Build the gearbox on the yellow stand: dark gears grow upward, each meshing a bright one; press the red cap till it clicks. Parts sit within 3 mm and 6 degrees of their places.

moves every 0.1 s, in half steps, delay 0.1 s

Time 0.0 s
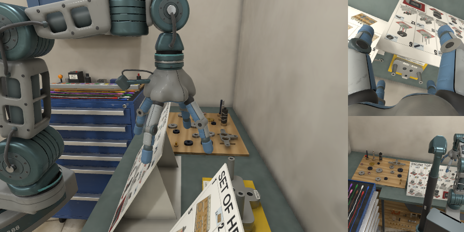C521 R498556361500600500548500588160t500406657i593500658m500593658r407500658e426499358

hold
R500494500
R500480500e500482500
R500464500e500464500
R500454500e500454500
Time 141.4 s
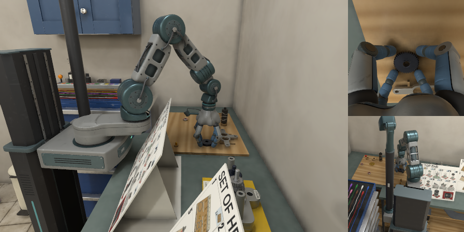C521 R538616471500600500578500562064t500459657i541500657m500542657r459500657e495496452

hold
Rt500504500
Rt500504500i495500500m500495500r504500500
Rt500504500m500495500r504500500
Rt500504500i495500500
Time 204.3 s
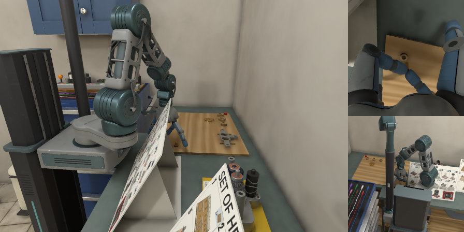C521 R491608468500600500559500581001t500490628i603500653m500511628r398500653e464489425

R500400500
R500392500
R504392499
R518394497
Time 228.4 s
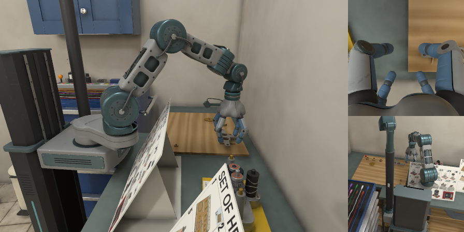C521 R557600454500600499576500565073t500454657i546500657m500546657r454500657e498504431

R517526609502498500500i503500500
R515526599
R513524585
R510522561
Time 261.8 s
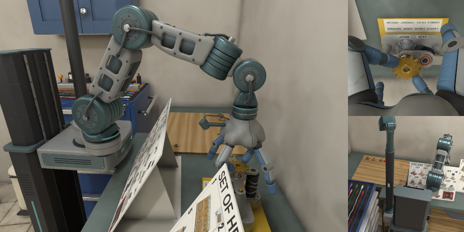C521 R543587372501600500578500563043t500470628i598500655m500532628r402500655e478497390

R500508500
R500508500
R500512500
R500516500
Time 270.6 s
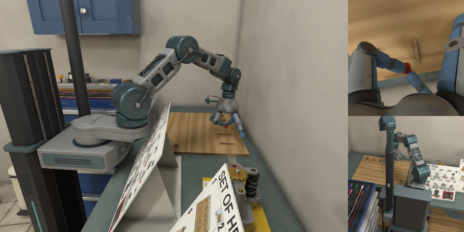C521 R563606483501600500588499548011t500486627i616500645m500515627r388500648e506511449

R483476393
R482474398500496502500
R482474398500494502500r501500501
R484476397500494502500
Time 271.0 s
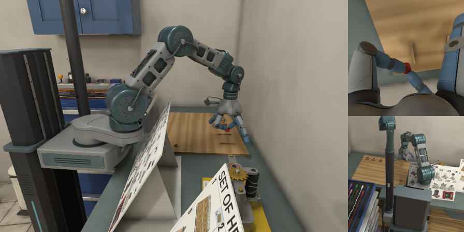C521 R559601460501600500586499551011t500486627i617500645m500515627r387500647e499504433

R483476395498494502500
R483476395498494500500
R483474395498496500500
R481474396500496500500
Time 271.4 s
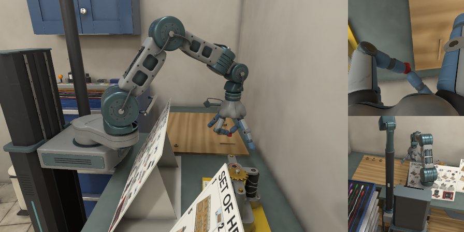C521 R555596438501600500584499555011t500486627i617500645m500515627r389500648e492499420

R484476397500496502500
R484476397500494500500
R484476397498494500500
R482474398498496500500e470496449
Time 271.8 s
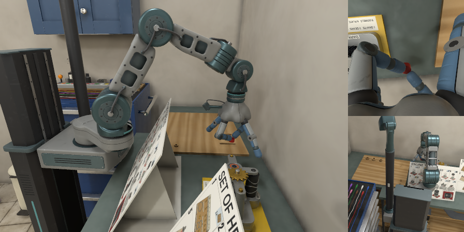C521 R551591416501600500581499558011t500486627i617500645m500515627r389500648e485496409

R484474397500496502500
R483478395500496502500
R483484395500496500500
R482488398498496500500
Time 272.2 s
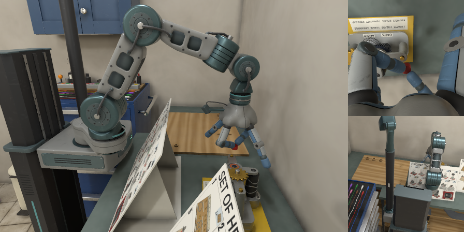C521 R547586394500600501579499561011t500486627i617500645m500515627r389500648e480495398

R483490402
R488494417500498500500
R491500433
R493504454
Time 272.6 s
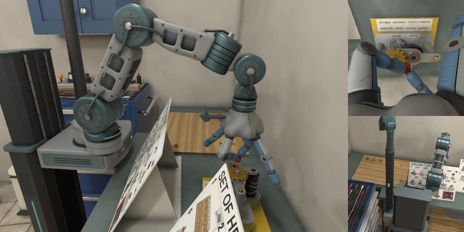C521 R544585375500600501578499562011t500486627i617500645m500515627r389500648e477496391

R495508474498500500500
R498506492
hold
hold
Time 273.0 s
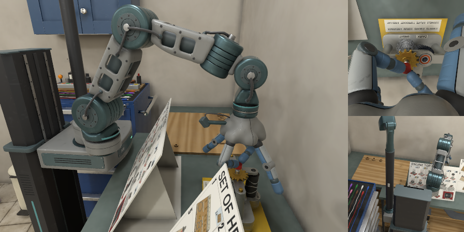C521 R543586372500600500578500562011t500486627i617500645m500515627r389500648e478497390

hold
hold
hold
R500500502
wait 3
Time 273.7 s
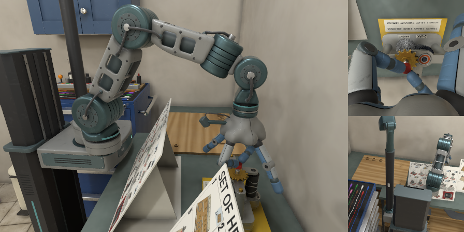C521 R543586372500600500578500562011t500486627i617500645m500515627r389500648e478497390

R500506500
R500510500
R500512500
R500510500
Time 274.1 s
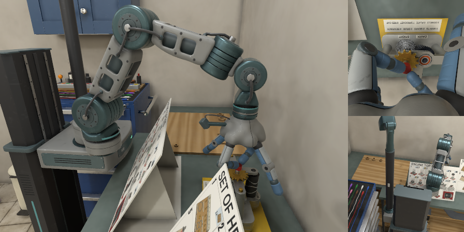C521 R543588372500600500578500562011t500486627i617500645m500515627r389500648e478497390

R500510500
R500510500
R500508500
R500506500
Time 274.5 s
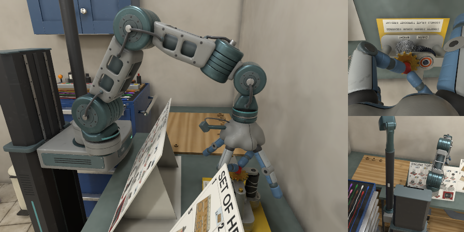C521 R543590372500600500578500562011t500486627i617500645m500515627r389500648e479497390

hold
hold
Rt500502500m500497498
R500498500t500501500m500499499
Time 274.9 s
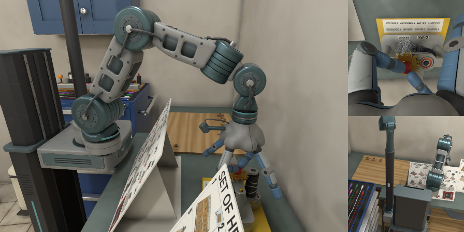C521 R543590372500600500578500562011t500486627i617500645m500515627r389500648e479497390

R500490500t500499500m500501500
R500484502m500502500
R500488502
Rt500498500i503500498m500501500r495500497
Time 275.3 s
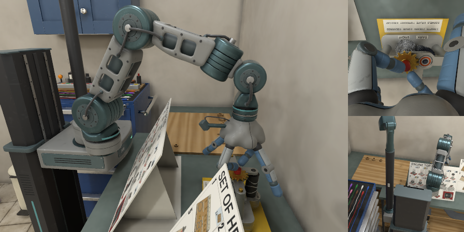C521 R543588372500600500578500562013t500485627i617500645m500517627r389500648e478497390

Ri505500496r492500494
Ri506500495r490500492
Rt500505500i506500495m500495500r491500492
Rt500505500
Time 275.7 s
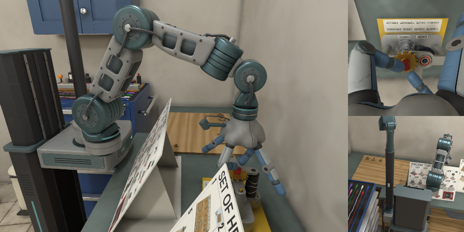C521 R543588372500600500578500562013t500484627i622500640m500516627r379500641e478497390

R500502500t500502500m500498500
Rt500503497i499500500m500495496r501500500
R500504500t500501500i500500499m500499500r500500499
R500508500t500503498i498500502m500496497r502500502
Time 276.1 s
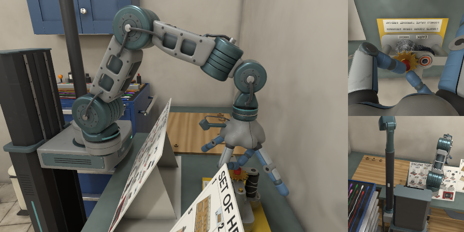C521 R543588372500600500578500562004t500489626i623500639m500511626r377500639e478497390

R500512500t500504497i496500504m500494495r504500504
R500518500t500500501i501500499m500500501r499500499
R498522500t500498502m500502503
R498526500t500496505
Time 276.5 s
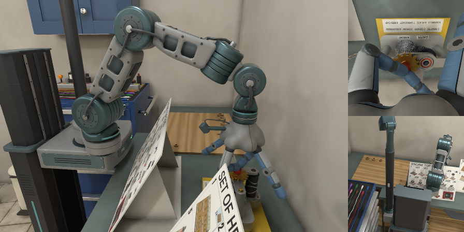C521 R543590372501600500578500562000t500492623i623500639m500508623r378500640e479497390

R500534500t500496506m500504506
R500536500t500495507m500505507
R498538500m500505507
R498540500t500497505i498500501m500501504r501500501
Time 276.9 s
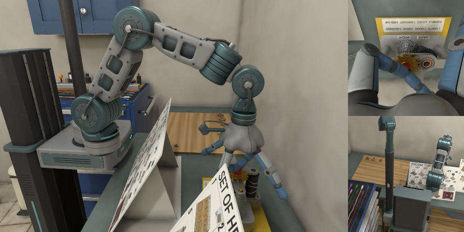C521 R543591372502600499578499562000t500492620i624500638m500509620r376500638e479498390

Rt500499504i495500504m500498502r503500503
Rt500502503i493500506m500494500r505500505
Rt500503502i493500505m500491498r507500505
R500532502i494500504m500493499r506500505
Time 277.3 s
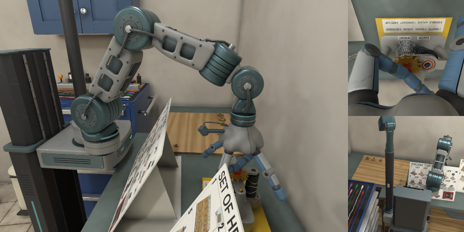C521 R543592372501600499578499562000t500493618i618500643m500507618r380500642e479498389

R500522502t500496505i499500501m500500502r502500501
R500506502t500486508i505500496m500513507r496500497
R500476502t500480509i509500493m500521509r493500495
R492444502t500481507m500522508
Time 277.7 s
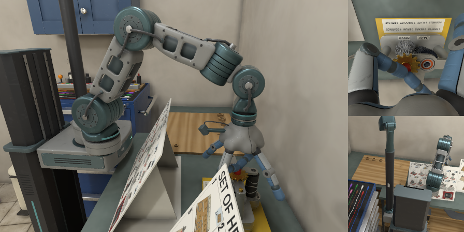C521 R543590372500600500578500562014t500482624i619500642m500516623r380500641e479497390

R472420502t500486504r496500497
R449416502t500494501
R442426503t500498500m500502500
R445440503
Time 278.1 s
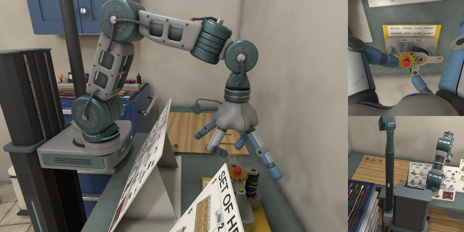C521 R535573373501600500578500562041t500470628i624500638m500530627r376500638e467491392

R460460502t500501500e453490499
R474476501
R488488500
hold
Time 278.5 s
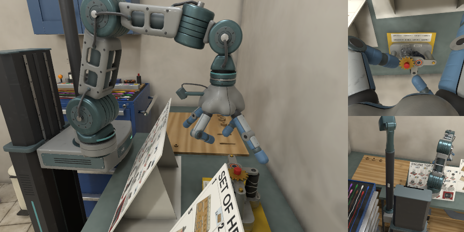C521 R528567373500600500578500562040t500471628i624500638m500530627r376500638e460490392

hold
hold
hold
hold
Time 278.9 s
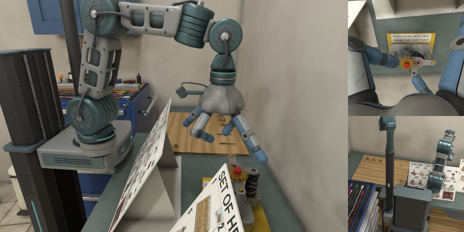C521 R528567373500600500578500562040t500471628i624500638m500530627r376500638e460490392

hold
hold
hold
hold
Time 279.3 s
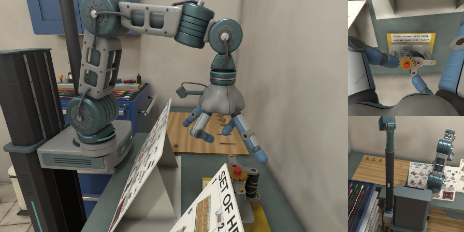C521 R528567373500600500578500562040t500471628i624500638m500530627r376500638e460490392

hold
hold
hold
hold
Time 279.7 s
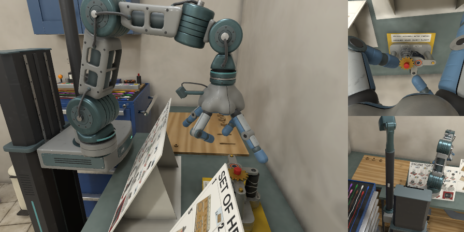C521 R528567373500600500578500562040t500471628i624500638m500530627r376500638e460490392

done
